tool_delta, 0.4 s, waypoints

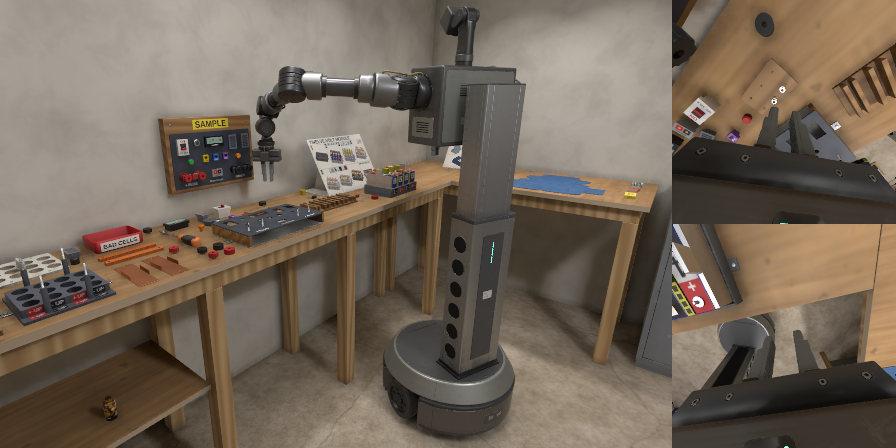R 516 287 2123, 0 100 0, 64 0 77, 27. L -283 326 1660, 0 100 0, 100 0 -8, 17. Base. Camera 1321, 0 30 95, 100 0 0

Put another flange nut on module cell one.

R500501500 L501495615500500497500 B500500500
